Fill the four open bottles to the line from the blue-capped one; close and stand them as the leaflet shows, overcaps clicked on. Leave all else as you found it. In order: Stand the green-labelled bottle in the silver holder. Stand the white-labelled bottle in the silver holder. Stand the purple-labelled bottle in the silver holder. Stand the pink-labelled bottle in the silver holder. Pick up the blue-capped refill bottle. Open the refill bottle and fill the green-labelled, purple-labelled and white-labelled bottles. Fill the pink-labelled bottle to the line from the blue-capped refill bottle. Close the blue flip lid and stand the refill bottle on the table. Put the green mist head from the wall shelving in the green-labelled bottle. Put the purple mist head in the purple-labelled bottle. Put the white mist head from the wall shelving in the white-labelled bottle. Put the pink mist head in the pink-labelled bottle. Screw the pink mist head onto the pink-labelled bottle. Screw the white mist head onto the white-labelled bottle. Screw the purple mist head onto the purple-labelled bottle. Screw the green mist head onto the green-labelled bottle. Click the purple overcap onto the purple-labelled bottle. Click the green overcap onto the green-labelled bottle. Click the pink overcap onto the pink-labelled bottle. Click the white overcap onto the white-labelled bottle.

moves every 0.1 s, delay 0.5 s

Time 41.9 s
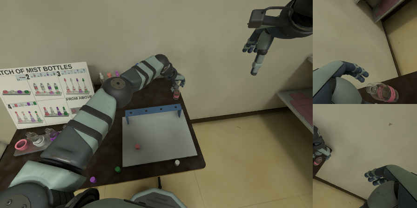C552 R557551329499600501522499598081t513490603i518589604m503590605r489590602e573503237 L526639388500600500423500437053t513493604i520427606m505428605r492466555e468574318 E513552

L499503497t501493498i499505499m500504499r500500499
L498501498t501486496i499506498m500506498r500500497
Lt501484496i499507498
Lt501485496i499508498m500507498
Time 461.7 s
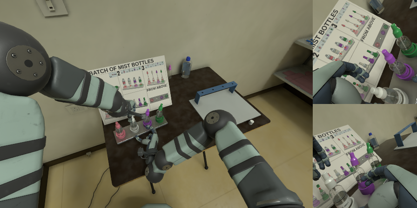C548 R480645337430524567569500572057t512504604i520573605m506574605r492534555e544586308 L469628348500600500498500400053t512493604i520428606m505428605r492466555e451522287 E500548

hold
hold
hold
hold
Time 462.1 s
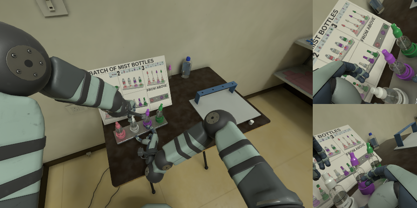C548 R480645337430524567569500572057t512504604i520573605m506574605r492534555e544586308 L469628348500600500498500400053t512493604i520428606m505428605r492466555e451522287 E500548

hold
hold
hold
hold
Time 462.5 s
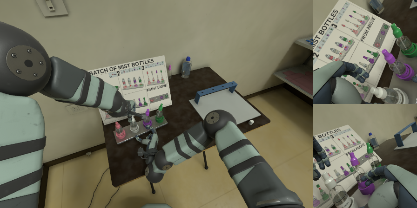C548 R480645337430524567569500572057t512504604i520573605m506574605r492534555e544586308 L469628348500600500498500400053t512493604i520428605m505428605r492466555e451522287 E500548

hold
hold
hold
hold
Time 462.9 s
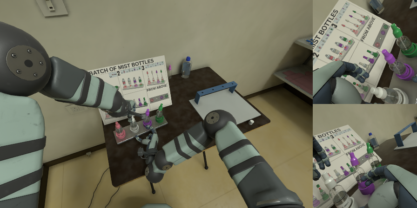C548 R480645337430524567569500572057t512504604i520573605m506574605r492534555e544586308 L469628348500600500498500400053t512493604i520428606m505428605r492466555e451522287 E500548

hold
hold
hold
R490504512t500502500i500498500m500498500 L499505499t500497500i500501500m500502500
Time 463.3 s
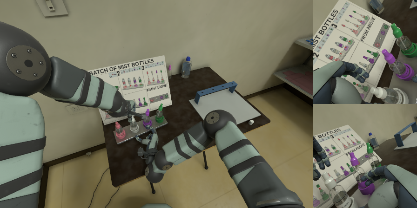C548 R480645337430524567569500572057t512504604i520573605m506574605r492534555e544586308 L469628348500600500498500400053t512493604i520428605m505428605r492466555e451522287 E500548

R480510524t500506500i500495500m500495500 L499511499t500494500i500505500m500505500
R477511526i500495500 L499514500t500491500i500508500m500508500
R480509522t500505500i500495500m500495500 L499513500t500495500m500505500
R484504517i500498500m500498500 L499511499t500496500i500505500m500505500
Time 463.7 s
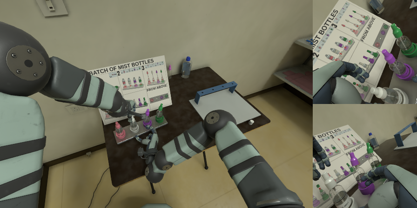C548 R480645337430524567569500572057t512504604i520573605m506574605r492534555e544586308 L469628348500600500498500400053t512493604i520428605m505428605r492466555e451522287 E500548

R489500511t501511499i500495500m500495499r500500499 L500508499t500497500i500504500m500504500
R494499505t500502500i500499500m500498500r500500501 L501506499t500496500
Rt500507499i500496499m500495499r500500499 L501505499i500503500
Rt500497500i500501500m500501500r500500501 Lt501489498i499507499m500505499r500500498
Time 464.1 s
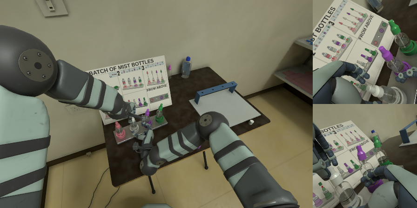C548 R473649346430524567569500572047t512509604i520569605m506570605r492534555e537589306 L468633348500600500498500400040t512487604i520434606m505434605r492466555e451525290 E500548

L500500499t500501500i500501500m501500500r500500501
Rt500496501 Lt500502500i500498500r500500501
Lm500498501
hold
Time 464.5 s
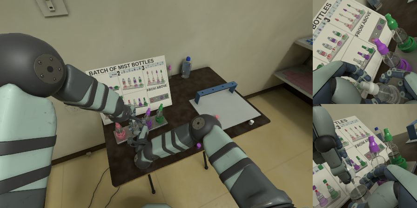C548 R468650351430524567569500572037t513516604i520565605m506565605r492534555e534589306 L468637348500600500498500400033t512484604i520439606m505438605r492466555e451527292 E500548

hold
hold
hold
R500499499
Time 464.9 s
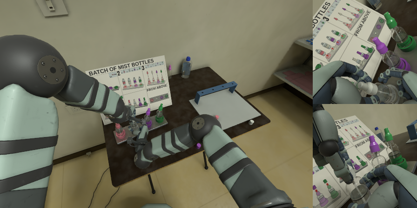C548 R468650351430524567569500572040t513513604i520566605m506566605r492534556e534589305 L468637348500600500498500400028t513481604i520441605m506440605r492466555e451528292 E500548

hold
hold
hold
hold
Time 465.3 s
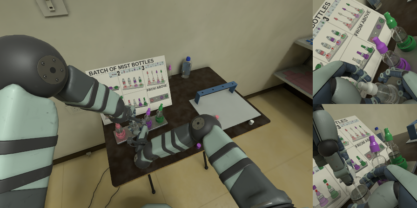C548 R468650351430524567569500572041t513512605i520566605m506566605r492534556e534589305 L468637348500600500498500400031t513482604i520439605m505439606r492466556e451528292 E500548

Rt500503499i500498500m500499500 Lt500499501i500502500m500502500
Rt500507499i500495500m500495500 Lt500495501i500505500m500506500
Rt500509500i500492500m500492500 Lt500492500i500505500
Rt500510500i500490500m500490500 Lt500494500i500505500m500506500
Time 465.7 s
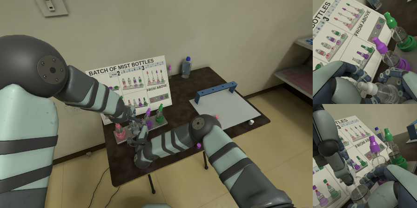C548 R468650351430524567569500572041t513512605i520566605m506566605r492534556e534589305 L468637348500600500498500400031t513482604i520439605m505439606r492466556e451528292 E500548

Rt500503500i500499500m500499500 Lt500495500i500501500m500506500
Rt501513497i499495498m499495498r500500498 Li500501500m500503500
Rt502523493i499490497m499490496 Lt501493498i500504499m500503498r500500499
Rt502528491i499487497m499488496r500500497 Lt501484494i499509497m500507496r500500497
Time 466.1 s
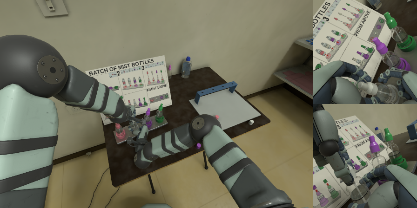C548 R468650351430524567569500572037t513515604i520564605m506565605r492534556e534589305 L468637348500600500498500400027t513481605i520441605m505441606r492466556e451528292 E500548

R501500499t502526491 Lt502476490i498513496m500511494
Rr500500498 Lt501485494i498509497m500508496
Rt502526491m500488496r500500498 Lt501486495m499507497r500500498
Ri498488496r500500498 Lm499507497r500500498
